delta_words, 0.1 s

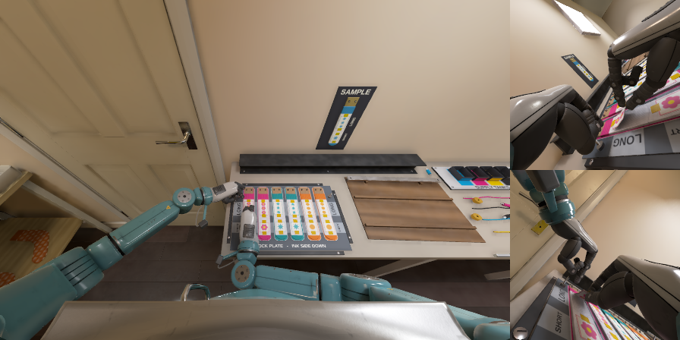R -26 587 294, 0 64 77, 12 -76 63, 0, tips 15 41 124, 17 52 125, 7 44 66. L -53 586 355, 47 84 27, -73 54 -42, 0, tips 21 -44 80, 17 -47 124, 6 -43 75. Base. Head 0 50. Camera 628, 0 77 64, 100 0 0

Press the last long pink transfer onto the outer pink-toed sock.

R down 7 near 3t501504499i501496499m500500500 L right 2 down 3 near 7 tipaway 2 tipright 2t500500500i500499500m500500500 B500500500 E500500
